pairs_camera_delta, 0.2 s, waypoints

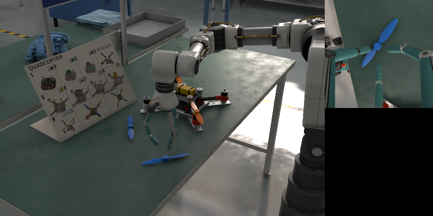R 10 118 1320, 1 87 49, -41 -45 80, 42, tips 0 -27 199, 24 14 199, -24 14 200. Base. Camera 817, 0 -87 -49

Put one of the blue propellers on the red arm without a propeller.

position x=+0 y=+6 z=+4 rotation rx=+0.0 ry=-0.1 rz=+0.0 grip=-1 index index_x=+0 index_y=+0 index_z=+0 middle middle_x=+0 middle_y=+1 middle_z=+0 | base forward=+0 left=+0 turn_left=+0.0
